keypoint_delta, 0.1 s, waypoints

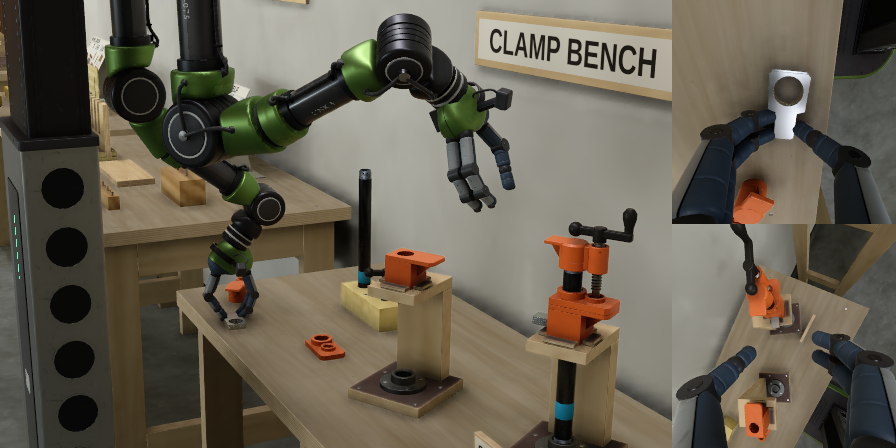R 220 321 1388, 41 91 -11, -56 15 -82, 61, tips 0 -40 146, 12 38 147, -12 38 147. L -212 719 1984, 0 100 0, -96 0 -29, 17, tips 0 18 145, 12 -16 146, -12 -16 146. Base. Camera 736, 0 26 97, 100 0 0

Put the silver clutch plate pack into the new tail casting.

R501500501501501501496501494t500500500i500500500m500500500 L500500500516500505484500496t500470484i500524489m500524489 B500500500
